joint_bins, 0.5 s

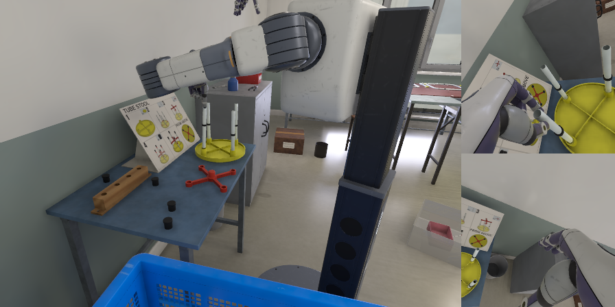R joints 120 55 -77 91 -94 98 -144, 544 -307 1373, 0 0 -100, 100 0 0, 96, tips 15 -12 123, 21 106 124, 4 106 125, -13 107 122, -28 104 102. L joints 74 17 -80 86 57 -59 38, 596 -77 997, -5 -10 -99, -81 58 -2, 4, tips 15 -33 125, 16 -59 126, 6 -45 66, -10 -42 58, -22 -41 53. Torso joints 760. Base. Camera -217 753 1273, 57 -71 -41, -78 -63 1

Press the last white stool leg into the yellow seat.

128 128 128 128 128 128 128 255 128 128 128 128 128 128 128 128 128 128 128 128 128 128 128 128 128 128 128 128 128 128 0 128 128 128 128 128 128 128 128 128 128 128 128 128 128 128 128 128 128 128
